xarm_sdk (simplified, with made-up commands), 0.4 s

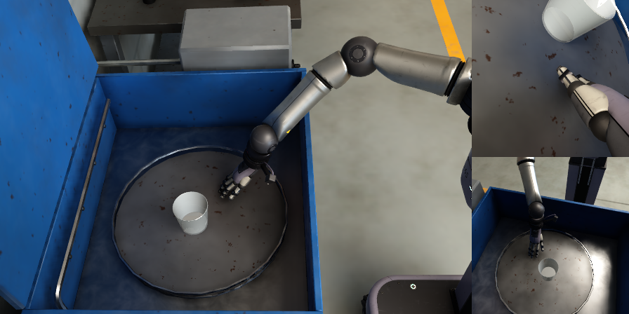R 580 -168 17, -32 1 -95, 95 0 -32, 25, tips 46 87 63, 22 121 81, 0 129 85, -15 122 82. Camera 512 675 1186, 8 -63 -77, -100 -4 -7
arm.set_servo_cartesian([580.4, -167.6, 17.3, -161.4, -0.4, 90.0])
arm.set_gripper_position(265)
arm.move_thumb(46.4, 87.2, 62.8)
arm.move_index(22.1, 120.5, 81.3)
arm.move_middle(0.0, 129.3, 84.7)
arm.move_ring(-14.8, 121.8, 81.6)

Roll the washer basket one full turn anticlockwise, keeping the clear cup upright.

arm.set_servo_cartesian([628.0, -193.0, 4.9, -163.3, 0.1, 92.2])
arm.set_gripper_position(89)
arm.move_thumb(46.5, 87.1, 62.8)
arm.move_index(22.5, 119.8, 81.7)
arm.move_middle(-1.4, 112.9, 99.6)
arm.move_ring(-14.7, 121.1, 82.1)
